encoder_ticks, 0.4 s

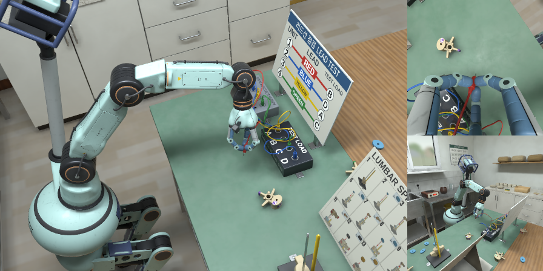R joints 13 19 69 -18 83 -123, 514 -194 136, -15 -34 -93, -42 87 -25, 7, tips 0 -14 133, 6 4 139, -11 8 133. Torso joints 51. Base. Camera 178 -1123 1322, 15 65 -74, 94 -32 -10
2191,2269,2833,1839,2991,649,7,0,-14,133,6,4,139,-11,8,133,51,0,0,2048

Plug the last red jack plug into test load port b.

2152,2320,2705,1866,2988,928,0,0,-6,127,1,1,136,-2,-1,124,51,0,0,2048
